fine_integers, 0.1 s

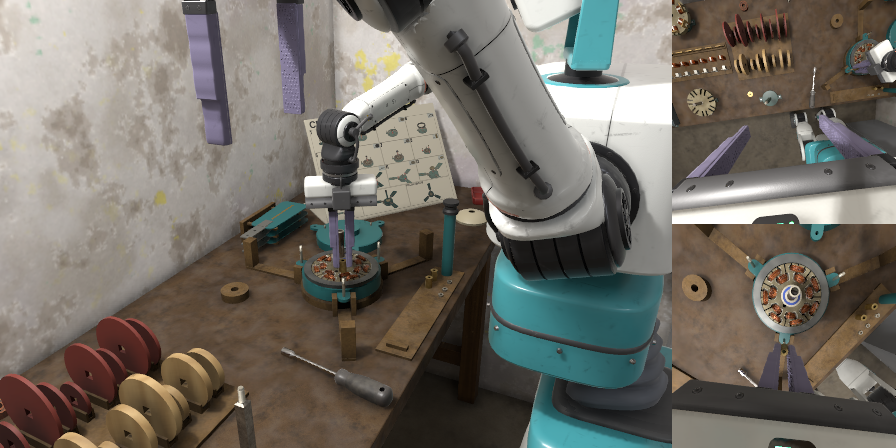R 455 -105 126, 0 -1 -100, -87 -50 0, 13. L 362 251 492, 0 0 -100, 0 -100 0, 128. Base. Camera 18 726 626, 43 -80 -41, -89 -46 -3
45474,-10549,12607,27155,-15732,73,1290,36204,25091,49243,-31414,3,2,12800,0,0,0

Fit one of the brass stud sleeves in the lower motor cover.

45410,-10462,11561,27152,-15732,72,0,36207,25094,49242,-31414,3,2,12800,7,-4,-1
